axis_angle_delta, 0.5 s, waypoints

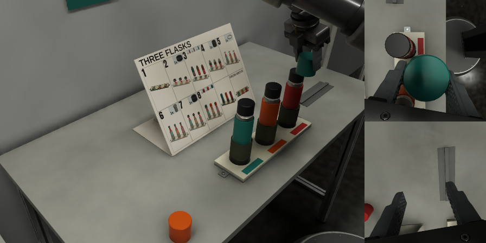R 438 -381 271, 0 0 -100, -100 3 0, 56. L 347 25 267, -13 -32 -94, -92 38 0, 52. Base. Camera 115 932 687, 48 -66 -58, -81 -59 0

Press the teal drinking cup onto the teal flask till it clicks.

right position: 0.0 0.0 0.0; rotation: -0.92 -0.40 -0.05 0.1
left position: 4.5 19.1 -0.3; rotation: 0.90 0.43 0.08 0.3; gripper: 4.1
base: 0.0 0.0 0.0
